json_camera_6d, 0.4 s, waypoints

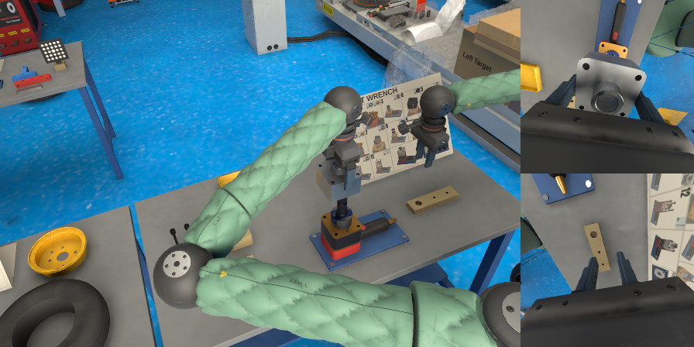R 503 -43 1273, 9 74 67, -35 -60 72, 34. L 204 0 1075, 9 74 67, 34 61 -72, 92. Camera 1035, -9 -74 -67
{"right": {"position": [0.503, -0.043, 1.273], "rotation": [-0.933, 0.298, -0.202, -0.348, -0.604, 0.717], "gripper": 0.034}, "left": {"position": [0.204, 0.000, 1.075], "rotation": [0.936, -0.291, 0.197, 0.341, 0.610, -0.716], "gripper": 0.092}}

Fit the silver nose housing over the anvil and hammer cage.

{"right": {"position": [0.502, -0.043, 1.274], "rotation": [-0.933, 0.299, -0.201, -0.348, -0.604, 0.717], "gripper": 0.034}, "left": {"position": [0.218, 0.017, 1.082], "rotation": [0.933, -0.299, 0.198, 0.346, 0.603, -0.718], "gripper": 0.080}}
